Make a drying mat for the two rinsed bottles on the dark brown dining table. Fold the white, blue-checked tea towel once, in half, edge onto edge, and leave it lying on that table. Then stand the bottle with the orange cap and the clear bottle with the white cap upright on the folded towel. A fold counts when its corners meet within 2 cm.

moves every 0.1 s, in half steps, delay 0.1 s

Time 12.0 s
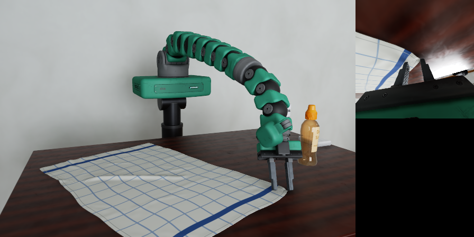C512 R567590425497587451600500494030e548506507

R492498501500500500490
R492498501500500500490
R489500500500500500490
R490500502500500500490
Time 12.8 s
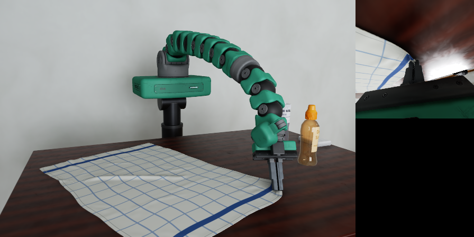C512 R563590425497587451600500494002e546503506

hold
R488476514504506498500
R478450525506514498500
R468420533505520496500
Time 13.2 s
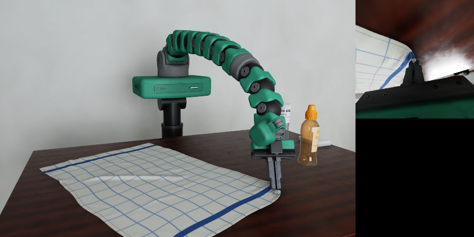C512 R562588427496588452600499491002e546501506

R464414543509524496500
R453402548511526495500
R453402553511528495500
R446408558511528495500
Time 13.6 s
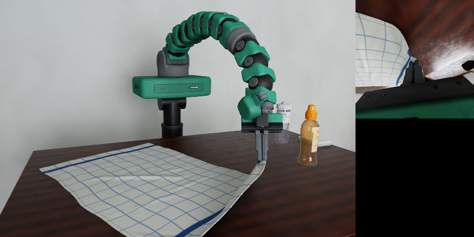C512 R554571436492590458597496474002e544478509

R445414565511528495500
R439420565510530493500
R438424568510530493500
R434432574513528495500
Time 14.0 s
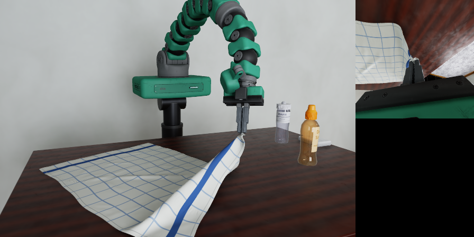C512 R542554449489593465589494455002e536455514

R432436575511528495500
R428442576511528495500
R428448581513528495500
R428458581513530495500
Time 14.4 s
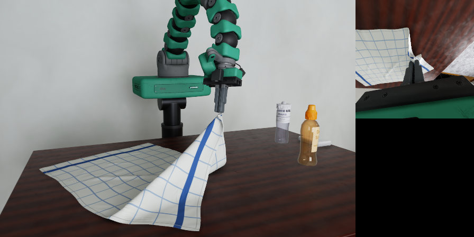C512 R528542465487596474578493438002e525438522

R424470587513532495500
R422484587512532493500
R422500587512530493500
R423514585512530493500
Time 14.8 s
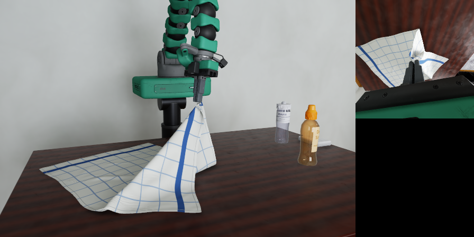C512 R512538482488598484563495422002e512427529

R424528587513530495500
R426540581513530495500
R430550580511530495500
R432558575510528493500
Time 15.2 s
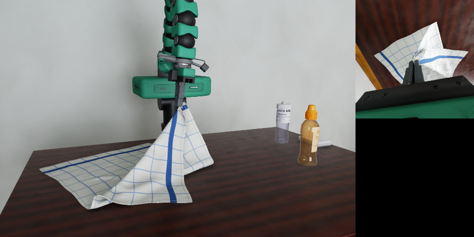C512 R497545500490599494544499410002e499427533

R437560577510526493500
R438562570508526494500
R439564572511528495500
R444562563509526496500
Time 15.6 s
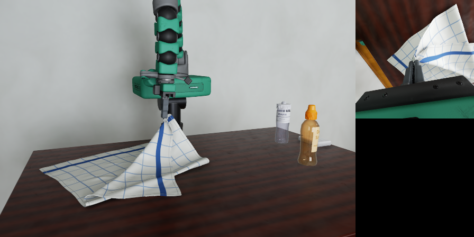C512 R484559515494600502526503404002e487434532

R449560559508524494500
R454560556508522494500
R455558554507520497500
R457562553507520497500
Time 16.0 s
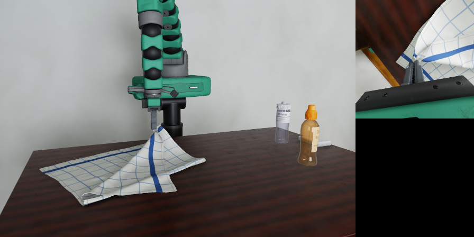C512 R473572527500600508509508401002e473445531

R459562552507522497500
R465552541505518496500
R476538530504514498500
R486520517
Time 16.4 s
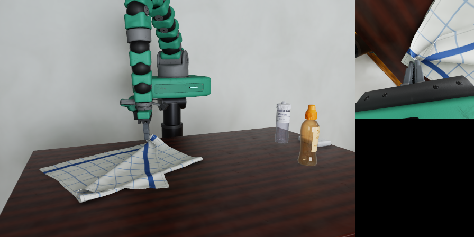C512 R466584536504599513496513401002e462458529

R494506507
R498498501500500500500
R500496500
hold
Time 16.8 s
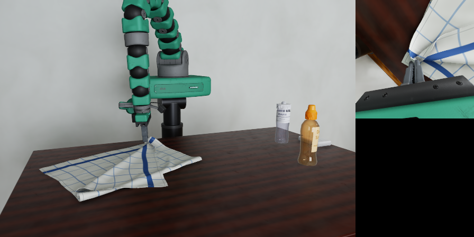C512 R464586538505599514494514401002e459461529

hold
hold
R500500504
R499504507
R498506510
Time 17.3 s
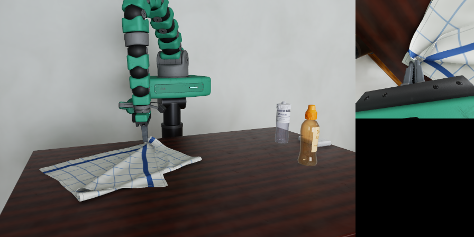C512 R464587538504599514494514401002e459461529

R499504509
R499504509
R499504507
R499504507
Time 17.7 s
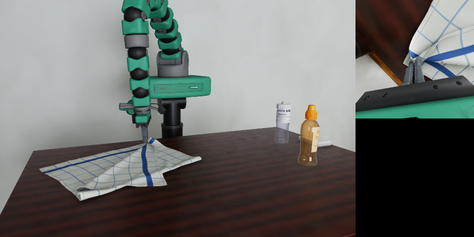C512 R464588540504599514494514401002e459463529

R499504507
R498506505
R499508503
R501508502
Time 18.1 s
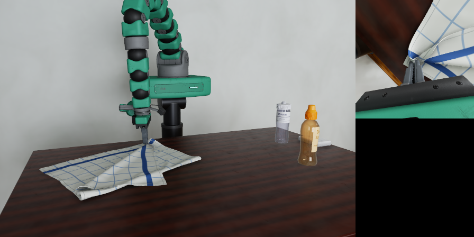C512 R464590541504599513494514401002e459464529

R501508502
R501508502
R500496500
hold
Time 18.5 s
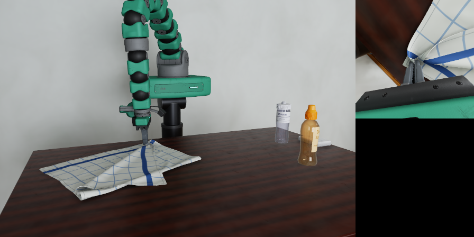C512 R464591541504599513494514401002e459466529

hold
hold
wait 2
R499494503500500500538
R499490503
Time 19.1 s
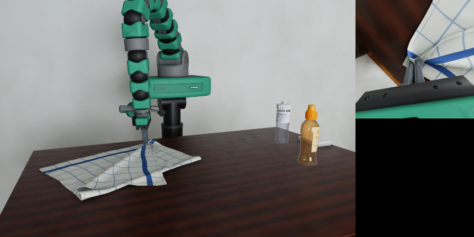C512 R464591541504599514494514401002e459465529

hold
R500496504
R501498517
R503496532
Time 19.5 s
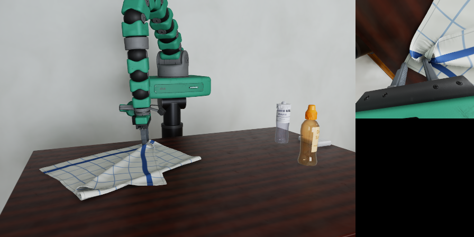C512 R464590541504599514494514401040e459464529

R504496540
R502498540
R501498539
R501496539
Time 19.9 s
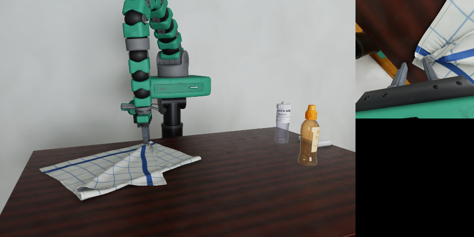C512 R465589549504599513494514401040e459465532

R503490533
R502482525
R502462514
R501448506
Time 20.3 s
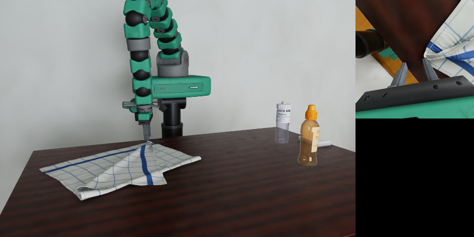C512 R465588555504599513494513401040e460464534

R500462500
R499484498
hold
hold
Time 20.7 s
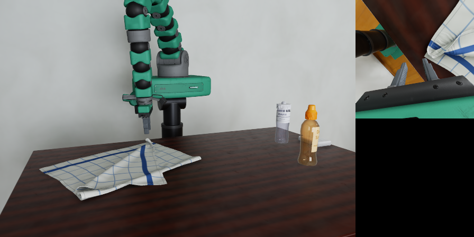C512 R465581556504599513494514401040e460456537

hold
hold
R500498500
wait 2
R501476487500494500500
R505454470498488501500
R510438446497480499500
